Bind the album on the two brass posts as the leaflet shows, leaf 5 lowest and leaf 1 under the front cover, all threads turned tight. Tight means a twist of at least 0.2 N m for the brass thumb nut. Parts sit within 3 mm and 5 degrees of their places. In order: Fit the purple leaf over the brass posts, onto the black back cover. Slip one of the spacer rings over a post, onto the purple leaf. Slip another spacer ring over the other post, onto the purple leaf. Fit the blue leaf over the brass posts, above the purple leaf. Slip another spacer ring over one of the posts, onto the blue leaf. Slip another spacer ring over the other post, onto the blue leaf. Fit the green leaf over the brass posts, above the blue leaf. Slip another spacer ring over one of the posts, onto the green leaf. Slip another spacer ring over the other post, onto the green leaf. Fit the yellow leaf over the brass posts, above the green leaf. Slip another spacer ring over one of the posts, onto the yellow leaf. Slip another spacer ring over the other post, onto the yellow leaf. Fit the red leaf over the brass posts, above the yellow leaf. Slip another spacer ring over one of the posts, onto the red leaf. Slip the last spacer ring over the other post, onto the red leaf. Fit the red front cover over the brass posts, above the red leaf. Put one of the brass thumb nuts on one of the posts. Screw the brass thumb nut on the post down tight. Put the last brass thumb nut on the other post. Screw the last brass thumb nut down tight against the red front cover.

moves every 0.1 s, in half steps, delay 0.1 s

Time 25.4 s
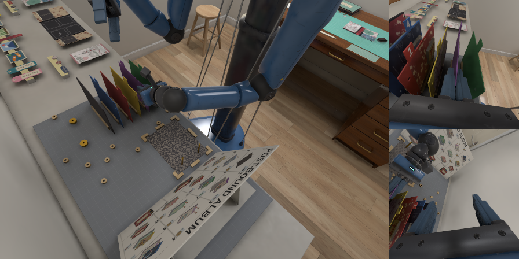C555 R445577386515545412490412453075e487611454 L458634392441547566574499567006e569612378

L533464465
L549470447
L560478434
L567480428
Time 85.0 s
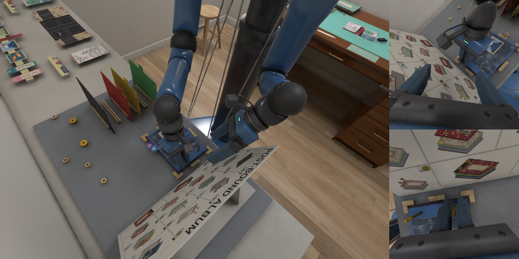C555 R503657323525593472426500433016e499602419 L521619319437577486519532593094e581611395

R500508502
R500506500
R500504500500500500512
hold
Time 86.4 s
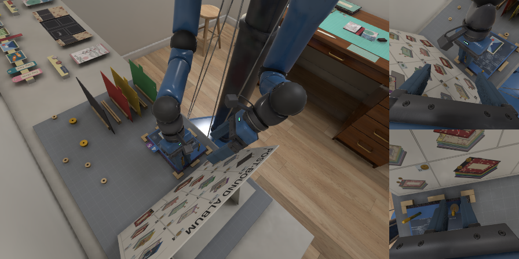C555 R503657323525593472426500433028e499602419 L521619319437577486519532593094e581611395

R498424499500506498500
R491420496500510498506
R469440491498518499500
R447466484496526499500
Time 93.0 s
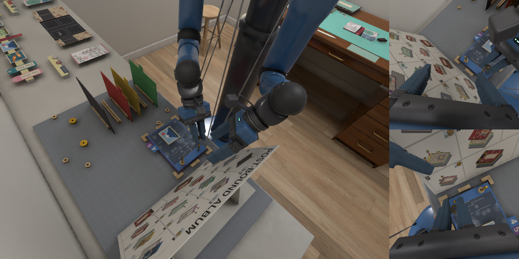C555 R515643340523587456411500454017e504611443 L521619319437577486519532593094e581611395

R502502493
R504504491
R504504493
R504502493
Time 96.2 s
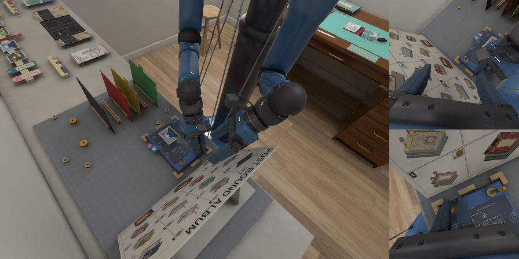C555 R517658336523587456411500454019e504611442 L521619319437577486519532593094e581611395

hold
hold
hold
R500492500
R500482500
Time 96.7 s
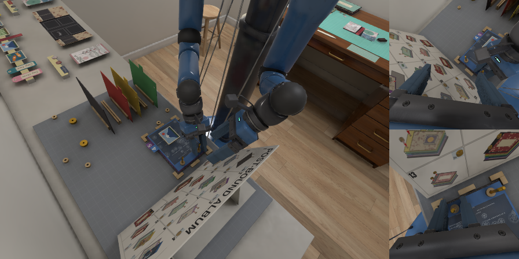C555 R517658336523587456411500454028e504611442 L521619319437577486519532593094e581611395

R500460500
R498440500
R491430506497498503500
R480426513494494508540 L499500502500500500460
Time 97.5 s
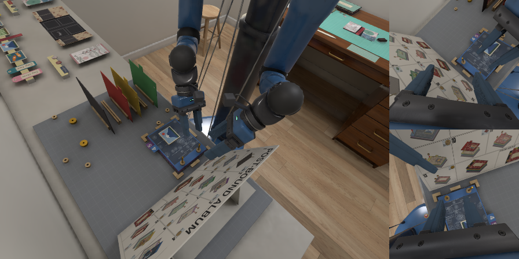C555 R507632343518584449416486447046e503611446 L519620323436576490521530593074e581611395

R429440548477480524500 L444514582516522508460
R427438546479480524500 L438516591519524510468
R429438546478480522500 L438516591519526510500
R428440544478480522500 L438514591519526510500
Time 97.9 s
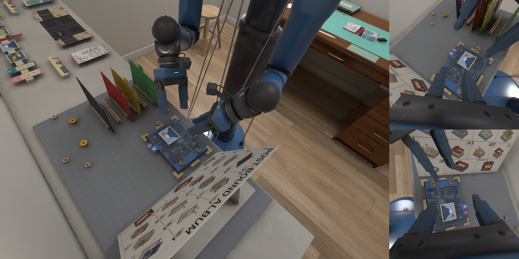C555 R491618353513577438430463439075e503612456 L506624341432572511536520591027e586610397

R428440544478480522500 L436514592519526510500
R429438546477480524500 L436514592519526510500
R429438546477480524500 L438514591521526509500
R429438546478482522500 L438514593521526509500
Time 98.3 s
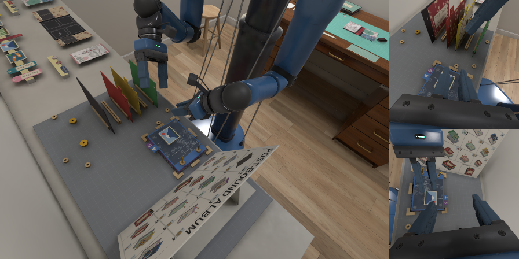C555 R476604364511567427448441438075e504612461 L492627362432564535552510585022e590610393

R429438546478482522500 L438514591519526510500
R429438546478480522500 L439512589519526510500
R429436546478480522500 L444510582519524510500
R428438544478480522500 L451510571514520509500
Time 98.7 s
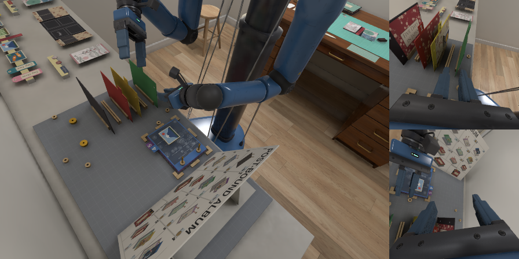C555 R460590375512556418469424443075e501612458 L479630382437553556568502574022e587612386

R434442541480482521500 L467506549510512506500
R445450538481486517500 L481502525507508502500
R463466525488490511500 L492500510
R480480513494494508500 L499500502500500502500
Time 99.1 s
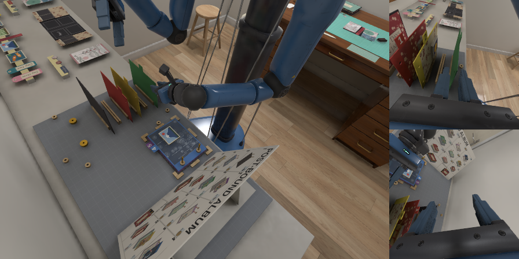C555 R447579384515546412487413452075e490611454 L473632392441547566574499567022e582612382

R493490504
hold
hold
hold
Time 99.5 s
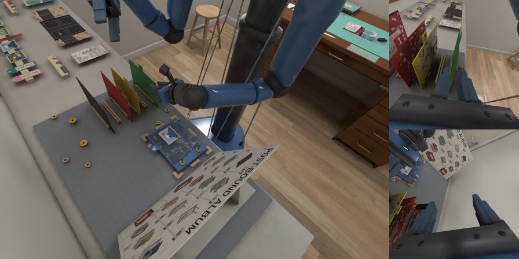C555 R446577385516545412490412453075e486610454 L473632392441547565574500567022e582612382

L499500502
L495502505
L490506509
L485510514
L482514519
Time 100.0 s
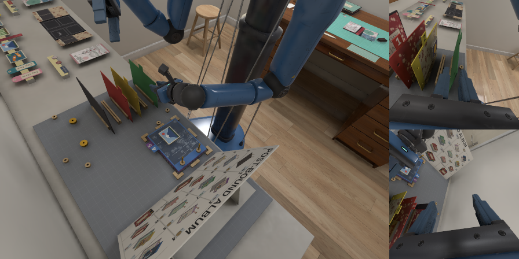C555 R445577385515545412490412453075e486610454 L472632393440547565574500567022e581612382

L480516521
L482514519
L485512516
L490508511
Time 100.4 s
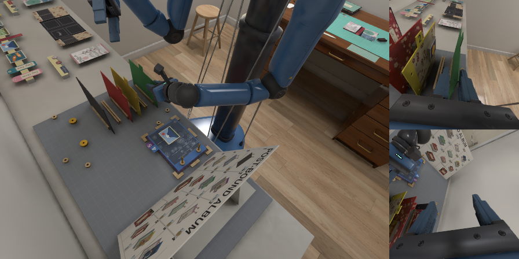C555 R445577385515545412490412453075e486611454 L467636397441547565574500567022e579612381

L496504507
L499500502
hold
L500500500500500500478
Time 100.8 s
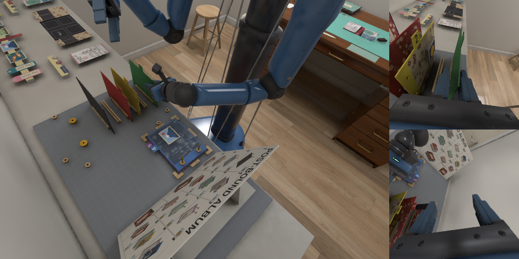C555 R445577385515545412490412453075e486611454 L466637399441547565574500567022e578612381

L500500500
hold
hold
hold
hold
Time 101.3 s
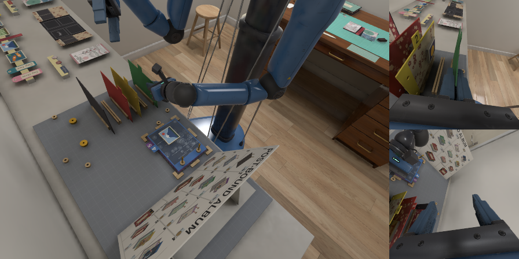C555 R445577385515545412490412453075e486611454 L466637399441547565574500567006e578612381

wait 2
L500494500
L500488500
L501474498
L506464492
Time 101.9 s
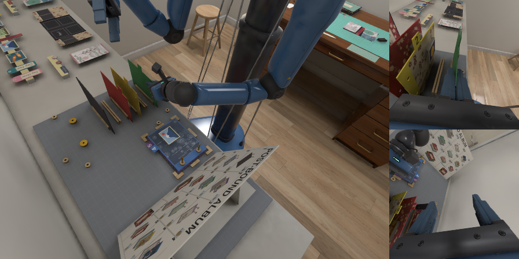C555 R445577385515545412490412453075e486611454 L466636399441547565574500567006e578612380

L518462479
L533464465
L549472449
L562478434
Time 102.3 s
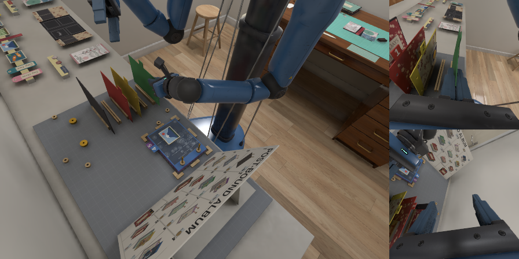C555 R445577385515545412490412454075e486611454 L470628394441547565574500567006e580612381

L567480428
L569482428
L567484428
L563482427502498500500
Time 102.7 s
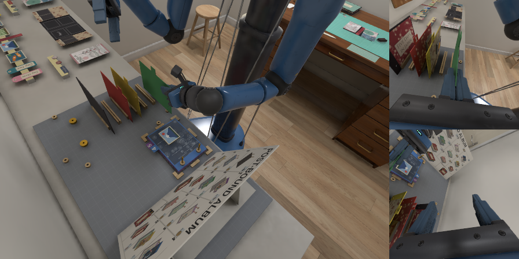C555 R446577385515545412490412454075e486611454 L484623379440547565574500568006e584612385

R505504495 L553476430509492496500
R513512487504500501500 L537470433518482489500
R526524473509498502500 L516464437531468484500
R540538462511500502500 L498460439544456479500
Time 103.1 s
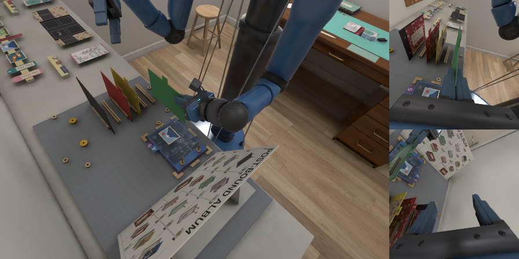C555 R447578384515546413490413452075e487611454 L496618363437545564568492573006e581612386

R552546450513500501500 L488456441550448476500
R557550445515500503500 L486456444550446476500
R559552445515500503500 L487460448546450479500
R557552447515500503500 L487466456541458482500
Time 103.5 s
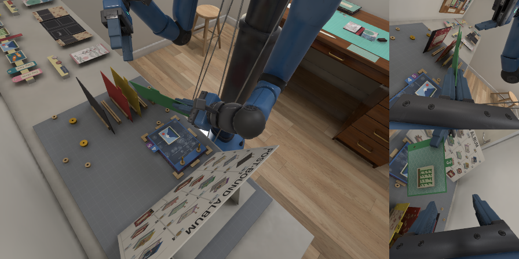C555 R457588373515555418492418444075e495612454 L494609350422537552533454582006e579612384

R552548450515500503500 L491476469530470487500
R545540456513500503500 L496486483517484492500
R532528470509500502500
R519516483 L500498498502498500500
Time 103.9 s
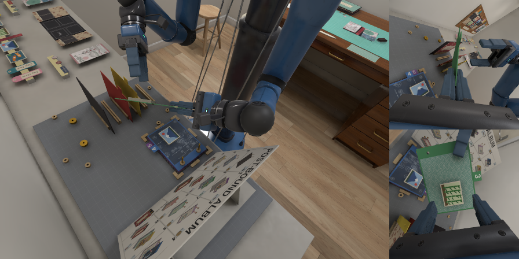C555 R469599361514564424493424435075e499612454 L492603342416535541508434575006e578612383

hold
hold
hold
hold
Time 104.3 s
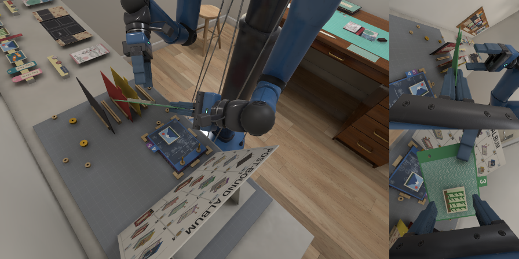C555 R471601359514565425493425434075e500612454 L492603342415535540507433574006e578612383

R501502496
R500506492
R498512484
R499518478
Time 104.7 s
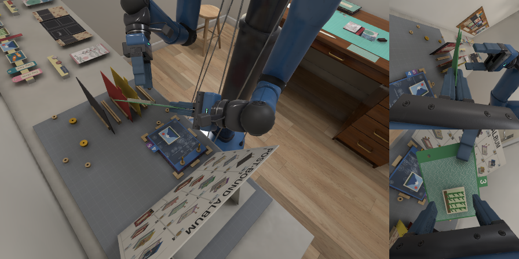C555 R471602358514565425493425434075e500612454 L492603342415535540507433574006e578612383

R498522474502500500500
R498522474
R499518480
R501514485
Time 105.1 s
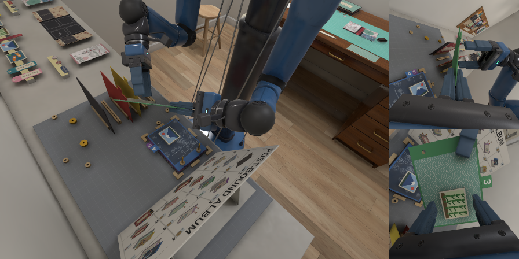C555 R471606353514566426493426433075e499612452 L492603342415535540507433574006e578612383

R500508490
R499504496
hold
R500500500
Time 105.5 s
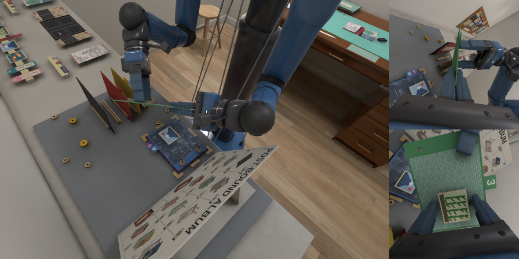C555 R470609350514566426493426433075e498612451 L492603342415535540507433574006e578612383

R502500500500500500476
hold
hold
hold
hold
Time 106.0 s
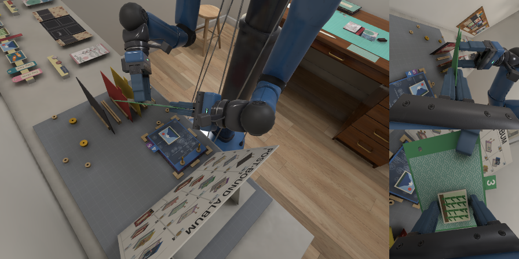C555 R470609350514566426493426433056e499612452 L492603342415535540507433574006e578612383

hold
hold
R500498500500500500494
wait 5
R500500500
hold
hold
L500500500500500500518
hold
hold
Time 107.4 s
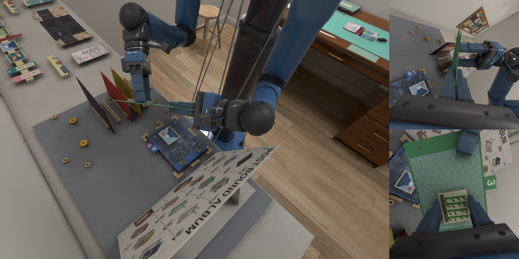C555 R470609350514566426493426433055e499612452 L492603342415535540507433574006e578612383

hold
hold
hold
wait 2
L508496498
